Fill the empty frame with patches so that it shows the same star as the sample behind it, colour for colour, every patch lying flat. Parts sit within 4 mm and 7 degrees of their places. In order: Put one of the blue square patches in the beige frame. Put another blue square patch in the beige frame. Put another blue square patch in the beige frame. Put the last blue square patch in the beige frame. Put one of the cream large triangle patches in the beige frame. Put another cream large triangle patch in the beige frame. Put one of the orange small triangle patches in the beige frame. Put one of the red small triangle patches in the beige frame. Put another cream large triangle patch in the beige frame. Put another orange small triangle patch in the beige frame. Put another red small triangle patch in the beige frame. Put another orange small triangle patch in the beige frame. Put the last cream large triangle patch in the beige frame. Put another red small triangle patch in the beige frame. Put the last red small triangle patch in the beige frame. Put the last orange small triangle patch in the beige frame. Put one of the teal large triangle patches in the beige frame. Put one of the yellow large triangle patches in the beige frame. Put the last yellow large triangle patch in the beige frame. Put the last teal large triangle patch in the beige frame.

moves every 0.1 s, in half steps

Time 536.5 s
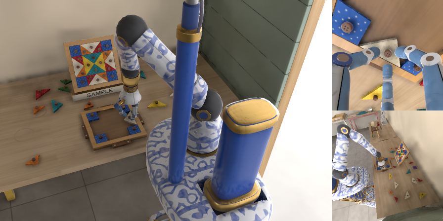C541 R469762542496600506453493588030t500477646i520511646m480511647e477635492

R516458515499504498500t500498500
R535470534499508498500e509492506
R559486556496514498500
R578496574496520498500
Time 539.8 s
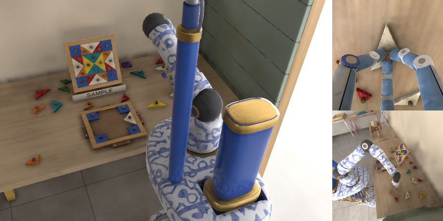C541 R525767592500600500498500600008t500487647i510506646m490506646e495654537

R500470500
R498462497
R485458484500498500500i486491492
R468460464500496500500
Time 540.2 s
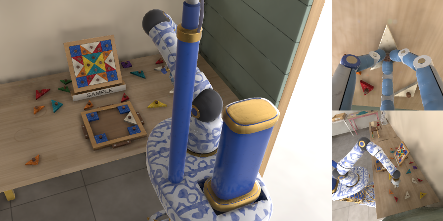C541 R524760591500600500498500600008t500487647i510507646m490506646e494649533

R446474438499494498500
R430490420499494498500e460464430
R423498410500494500500e459468426
R422498409498494501500e465470426
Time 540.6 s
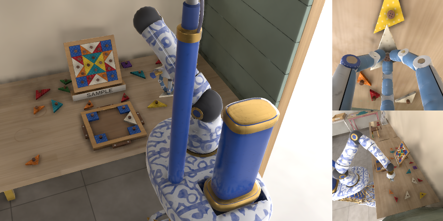C541 R510757575500600501493499600008t500487647i510507647m490506646e487640518

R423498410497492500500
R423500410497492500500
R423500410498494501500
R423500410498494501500e481482422
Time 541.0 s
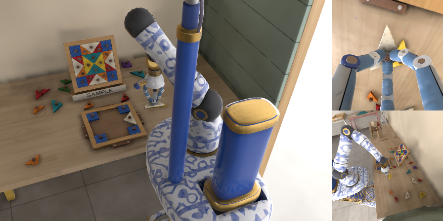C541 R495757559499600500489500599008t500487647i510507647m490506646e482634502

R423500410499492498500e480488420
R423498410499492498500e486488421
R425500409498492501500e488490424
R423500410498494501500e491496424
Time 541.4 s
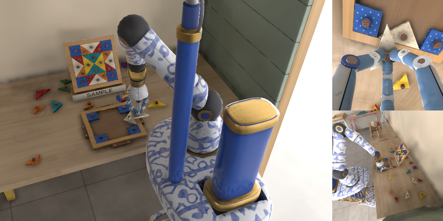C541 R476757537499600500483500598008t500487647i510507647m490506646e478631485

R423504410498494501500e492502429
R427510415498494501500
R443516433498494501500
R462520456
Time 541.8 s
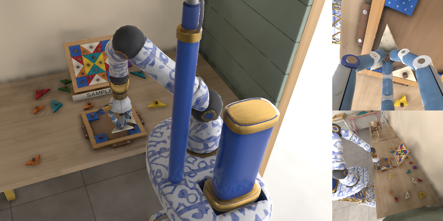C541 R460759519499600500478500598008t500487647i510507647m490506646e476633471

R482514479
Ri487490492m513492492
hold
hold
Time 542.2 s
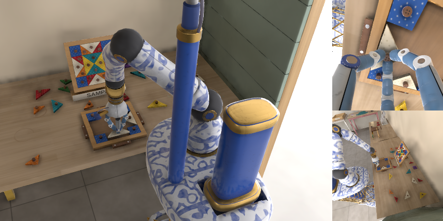C541 R458760517499600499478500598008t500487647i510506647m490506646e475634470

hold
hold
R500502500
R501506502500498500500
R501510502
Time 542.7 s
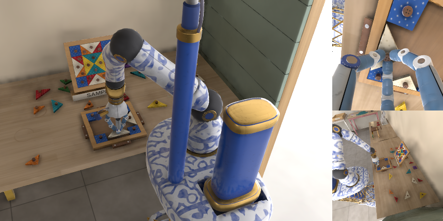C541 R458761517499600499477500597008t500487647i510506647m490506646e475634470

R501510502498500501500
R500510500
R500512500
R500512500
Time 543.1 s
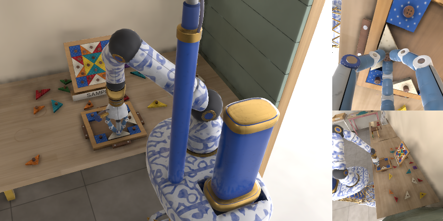C541 R458764517498600499477501597008t500487647i510506647m490506646e474635472

R500510500501498502500
R500510500
R500508500
R502504499
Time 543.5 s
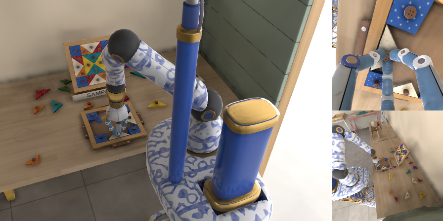C541 R458766517498600499477500597008t500487647i510506647m490506646e473636473

hold
hold
hold
R500500500t500508496i491493495m508495495
R500502500t500502499i498498499m502499499
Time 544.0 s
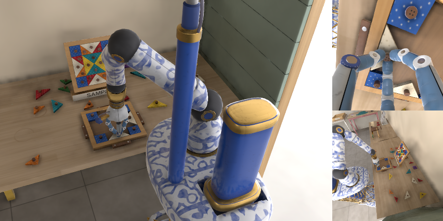C541 R458766517498600499477500597008t500487647i510506647m490506646e473636474

Rt500499500i501500500m499500500
R500498500t500499500i501501500m499501500
Rt500498500i502501500m498501500
Rt500498500i502501500
R500496500t500493500i506503500m494503500
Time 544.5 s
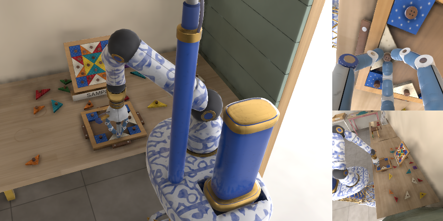C541 R458766517498600499477500597014t500484647i513508647m488507647e473636474

R500490500t500492500i508504500m492505500
R502474499
R504458502m495503500
R518460514e521478492
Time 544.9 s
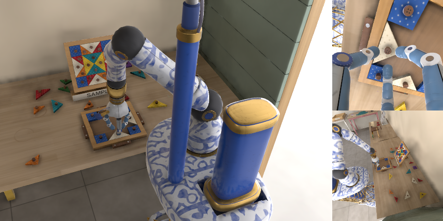C541 R458761517497600499477500597030t500477647i520511647m480511647e476633472

R538472527499498498500
R562484543
R584494559500496500500
R592500566500496500500e519488566
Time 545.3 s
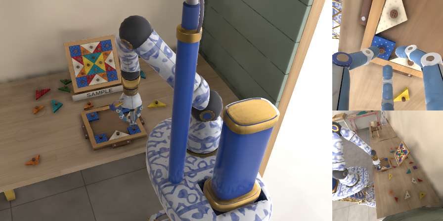C541 R471757526497600499475501597031t500476647i520512647m479512647e481628479

R593500565502496499500e516494565
R593500565502496499500e520496567
R593500565502496499500e523500570
R592500566e524504569
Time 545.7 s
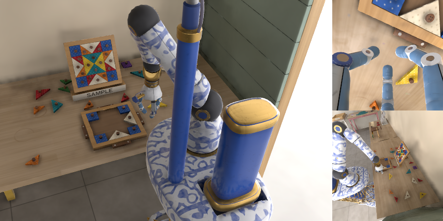C541 R494757541498600499472500596031t500476647i520512647m479512647e486627494

R592498566500496497500e526506568
R593500565e529510568
R593500565502496499500e531512569
R593500565e533516568
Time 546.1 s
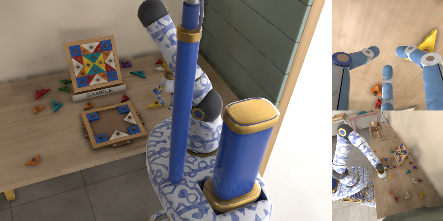C541 R515757555499600499469500595031t500476647i520512647m479512647e492629510

R593500565502496499500e535520566
R593500568502496499500e538522564
R592502566502496499500e540524563
R593508565502496499500e543530565
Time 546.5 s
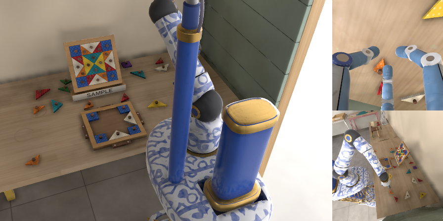C541 R535757569500600499466501594031t500476647i520512647m479512647e501634524

R590514563502496499500e545534564
R569518549e538534551
R546520531503498500500e526526535
R524512515e513514518
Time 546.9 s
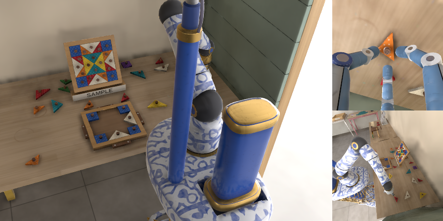C541 R549761578500600499464500593031t500476647i520512647m479512647e509641536

R506504505502500499500e504504505
hold
hold
R499518498t500504500i497498500m502499500
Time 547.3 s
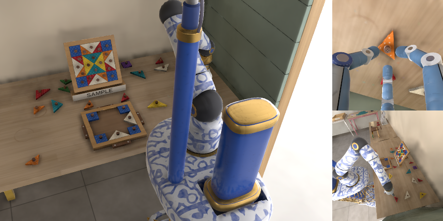C541 R549762578500600500464500593031t500476647i520512647m479512647e509642536

R499534498t500506500i495497500m504497500
R499532498t500506500i495497500
R499520498t500506499i494497499m504497500
R500508500t500506500i494497500m505498500
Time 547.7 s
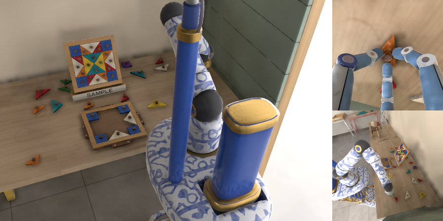C541 R549768578500600500464500593018t500484647i514508647m484509647e510645539

R500502500t500505500i495497500m505498500
Rt500505500i495497500m505498500
Rt500506500i495497500m505497500
R500500500t500502499i497498498m503498499
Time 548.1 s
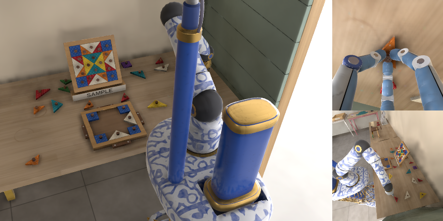C541 R549768578500600500464500593010t500489648i511506648m487508648e510645539

R500500500t500506496i492495494m508495495
R500492500t500509494i487492491m513492492
R500482500t500511494i486492491m514492491
R500470500
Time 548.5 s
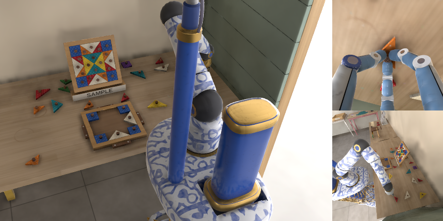C541 R549766578500600500464500593008t500489646i510506646m488507647e510644538

R498464497500498500500
R480460487500488500500
R461460474500476500500e478464457
R433474457500460500500e470462447
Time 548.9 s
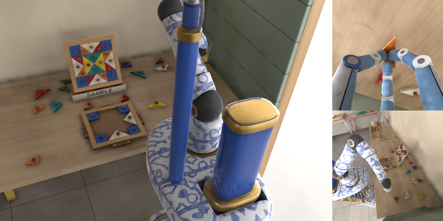C541 R543757574500600501453499588008t500489646i510505646m488507646e508637531

R410490443500446500500e470462443
R402498436499440498500
R401500434499440498500
R401500434498440501500
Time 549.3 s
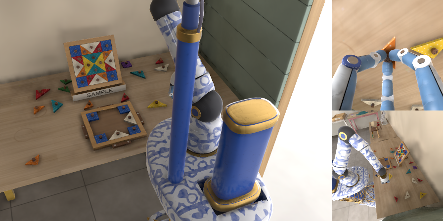C541 R521757561501600501419500559008t500489646i510505646m488507646e502629519

R401498434498440501500
R404498435498440501500e472484443
R402500436498440501500e471488444
R402500436499440498500
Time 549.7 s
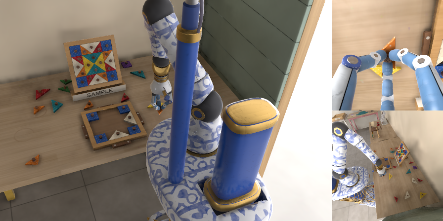C541 R502757549501600501403500523008t500489646i510505646m488507646e496625506

R402500436499440498500
R401500434498440501500
R402500436498442501500
R402502436498442501500e471506454
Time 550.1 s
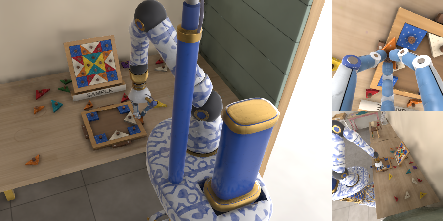C541 R478757533502600501404502474008t500489646i510505646m488507646e491624495

R406508438498442501500e467512460
R427514452498454501500
R452518469498470501500
R476514485498486501500
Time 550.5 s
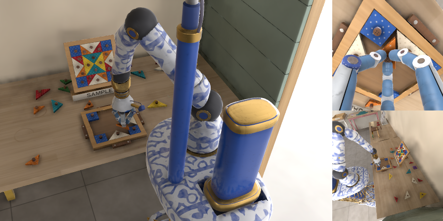C541 R463760524502600500416502446008t500489646i510505646m488507646e484627489

hold
hold
hold
hold
hold
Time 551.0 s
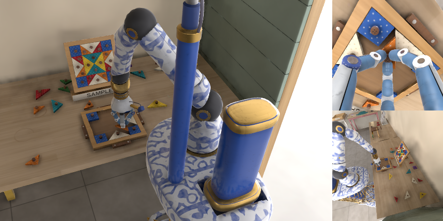C541 R463760524501600500416501446008t500489646i510505646m488507646e484628489

R501498502i487493493
hold
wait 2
R502502499
R502506499503498500500
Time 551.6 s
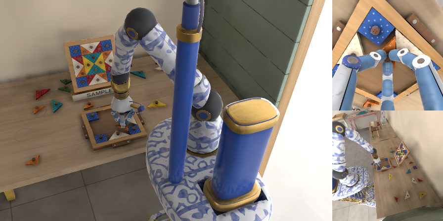C541 R463760524501600500416501446008t500489646i510506646m488507646e484627490

R502510499503496500500
R502510499503494500500
R503510500503496500500
R503512500503498500500
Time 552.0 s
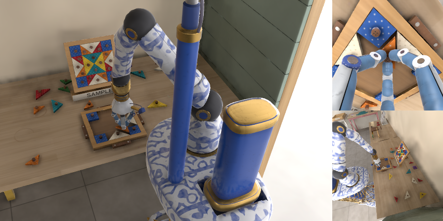C541 R464763524501600502418502443008t500489646i510506646m488507646e483628490

R500512500501498502500
R500512500
R500510500
R502510499
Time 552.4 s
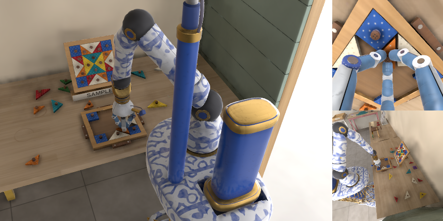C541 R464765524501600503418502443008t500489646i510506646m488507646e482630492

R505506496
R508502494
R507500492
R506500495
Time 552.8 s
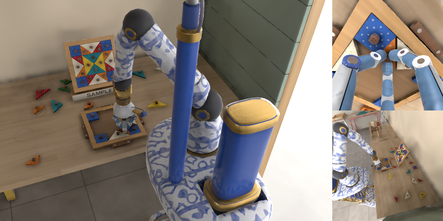C541 R465766523500600503418502443008t500489646i510506646m488507646e482630492

hold
hold
R500498500
Rt500508496i490494495m512494494
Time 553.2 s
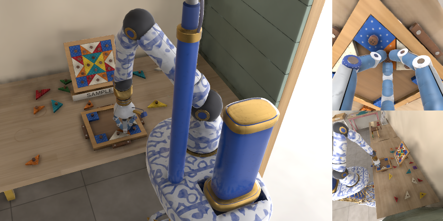C541 R465766523500600503418502443008t500489646i510506646m488507646e482630492

R500500500t500503499i496498498m505498498
R500502500t500499500i500501500m499500500
Rt500499500i501501500m499500500
Rt500498500i501501500m499501500
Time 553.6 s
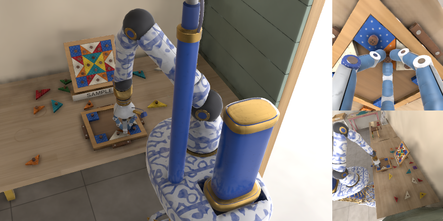C541 R465766523500600503418502443011t500488647i511507647m486508647e482630493

Rt500498500i502501500m498501500
Rt500494499i505503499m496503499
R500496500t500490500i511506500m491505500
R500492500t500491500i509505500m494504500
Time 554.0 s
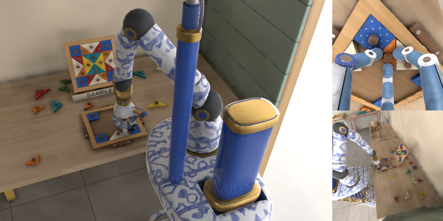C541 R465766523500600503418502443026t500480646i518511646m481511646e482630492

R501474502m497502500
R502458503500502500500i502501500
R516458515500510500500
R534470535500522500500
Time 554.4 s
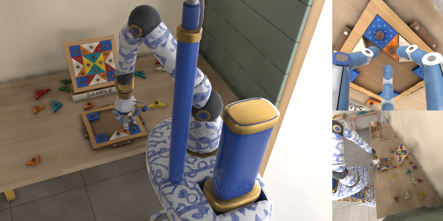C541 R468758525500600503415502447032t500476646i521512647m480512646e487625489

R557484560500540500500e518492524
R579494579500554500500e517500542
R589500586500560500500e519504556
R593500588498560501500e522508559
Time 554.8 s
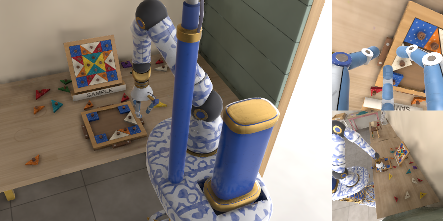C541 R485757542500600502401501484032t500476646i521512647m480512646e492624498

R595500587498560501500
R595500584500560500500
R598500581500562500500
R600500580500562500500e519522558
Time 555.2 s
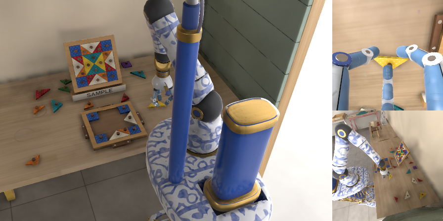C541 R507757559500600501405500530032t500476646i521512647m480512646e497627511

R599500579500560500500e516528558
R599500576502560499500e522530559
R602502573502560499500e526534561
R605502574500560500500e527540562
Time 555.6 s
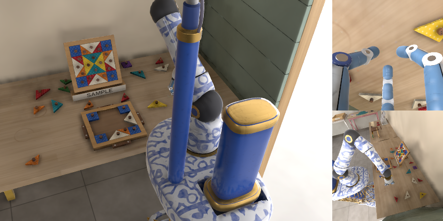C541 R526757573500600501423500564032t500476646i521512647m480512646e502634525

R605500571500560500500e531544562
R607500570500560500500e537546562
R607506567500560500500e542552563
R605512564500560500500e548556561
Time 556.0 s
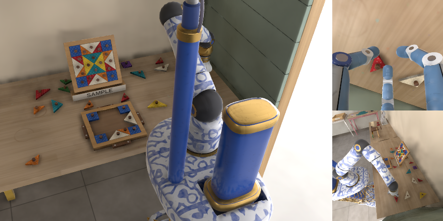C541 R552758590500600499465501594032t500476646i521512647m480512646e510645539

R584518549502548499500e543550548
R558522531502532499500e532540533
R529516516502516499500
hold
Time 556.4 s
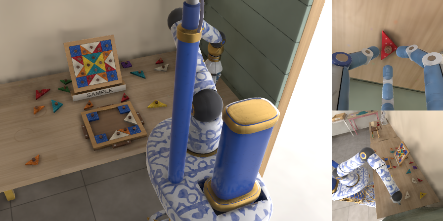C541 R563761596500600499485501599032t500476646i521512647m480512646e517654547

hold
hold
hold
hold
R500516500t500505500i496497500m504497500
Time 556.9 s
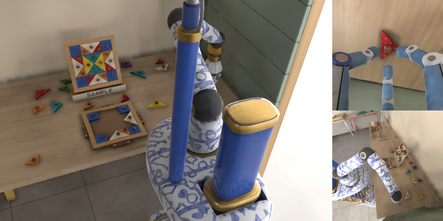C541 R563761596500600500485500599032t500476646i521512647m480512646e517653546

R500534500
R500532500i496497500
R499520498t500505500i495497500m504498500
R499508498i495498500m504498500
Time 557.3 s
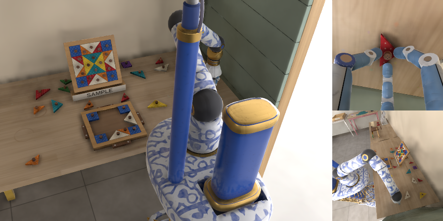C541 R563767596500600500484500599023t500481646i517510647m483510646e518657548

Rt500505500i495498500m504498500
R500500500t500505500i495497500m504498500
Rt500505500i495497500m504498500
Rt500505500i495497500m504497500
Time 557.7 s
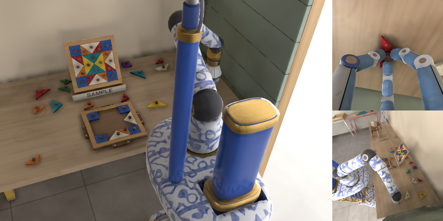C541 R563767596500600500484500599011t500487647i512507647m488507647e518657548

R500498500t500502499i497498498m503498499
R500492500t500506496i492495494m508495495
R500484500t500510494i487492491m513493492
R500472500t500511494i486492491m513492491
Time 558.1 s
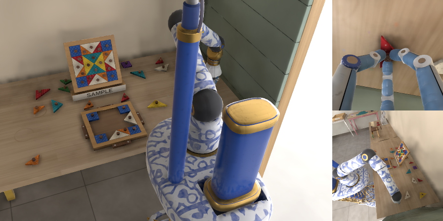C541 R563766596500600500485500599008t500488646i511506646m489506646e517656548

R497462500500496500500m513493492
R480458487500486500500t500508496i488494494m510494494
R460460473500474500500t500507497i491495495m508495496e470458467
R432474453500456500500i490494494m509495495e459452456
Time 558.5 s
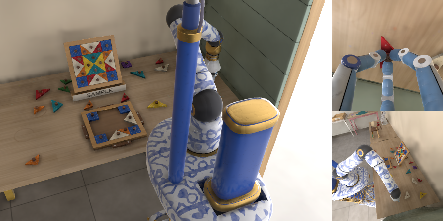C541 R559757593500600501475500597008t500489646i511506646m489506646e514648543

R413490440500442500500t500508496i488493494m510494494e458448447
R403498433500436500500t500510495i487493493m512493493e460450443
R400498433499436498500i487493492
R401498431499436498500
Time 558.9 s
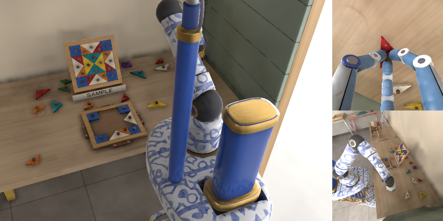C541 R538756580501600501435500576008t500489646i510506646m489506646e506637530

R401498431497434500500
R401500431498434501500m513493493
R401500431500436500500e472472443
R403498433499436498500
